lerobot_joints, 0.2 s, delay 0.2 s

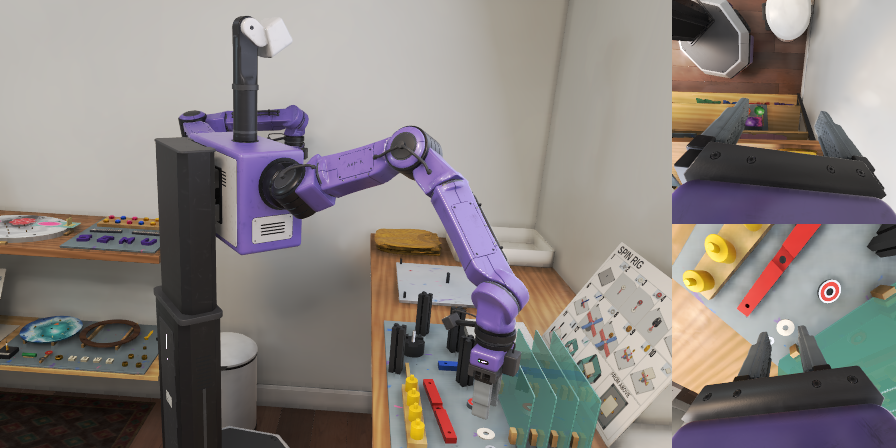R joints 137 48 -68 78 49 -58 -16, 177 -751 71, 0 0 -100, 91 41 0, 39. L joints 168 82 24 125 -38 -117 32, 388 352 233, 0 0 -100, 71 71 0, 94. Torso joints 744. Base. Camera -562 -1345 666, 53 80 -29, 84 -54 5
{"right_j1.pos": 137.2, "right_j2.pos": 48.4, "right_j3.pos": -67.8, "right_j4.pos": 78.3, "right_j5.pos": 49.3, "right_j6.pos": -57.9, "right_j7.pos": -15.9, "right_grip.pos": 42, "left_j1.pos": 168.4, "left_j2.pos": 82.3, "left_j3.pos": 23.6, "left_j4.pos": 124.6, "left_j5.pos": -37.6, "left_j6.pos": -117.3, "left_j7.pos": 31.8, "left_grip.pos": 100, "t1.pos": 743.7, "forward.pos": 0.0, "left.pos": 0.0, "turn_left.pos": 0.0}

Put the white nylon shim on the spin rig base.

{"right_j1.pos": 132.7, "right_j2.pos": 53.0, "right_j3.pos": -61.9, "right_j4.pos": 76.0, "right_j5.pos": 47.6, "right_j6.pos": -53.1, "right_j7.pos": -16.8, "right_grip.pos": 42, "left_j1.pos": 168.5, "left_j2.pos": 82.4, "left_j3.pos": 23.6, "left_j4.pos": 124.6, "left_j5.pos": -37.6, "left_j6.pos": -117.4, "left_j7.pos": 31.9, "left_grip.pos": 100, "t1.pos": 743.7, "forward.pos": 0.0, "left.pos": 0.0, "turn_left.pos": 0.0}
